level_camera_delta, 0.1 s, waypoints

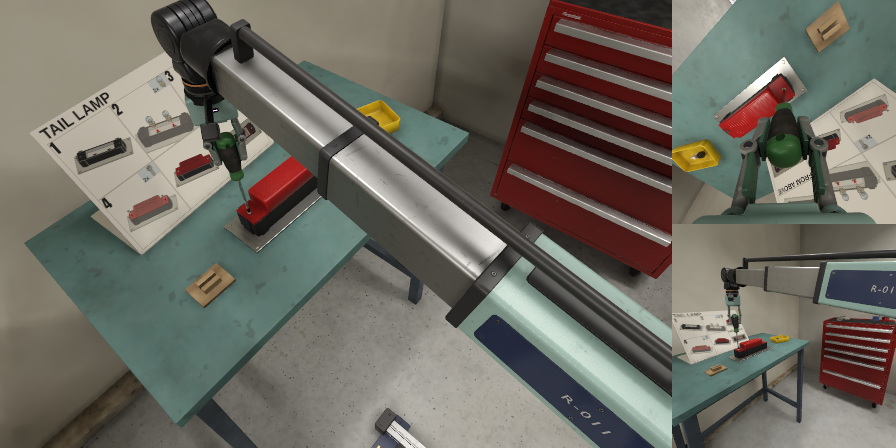R -226 514 585, 0 100 0, -97 0 -23, 33. Base. Camera 733, -5 78 62, 100 7 0

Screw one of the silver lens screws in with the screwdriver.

R500502500500585500485 B500500500
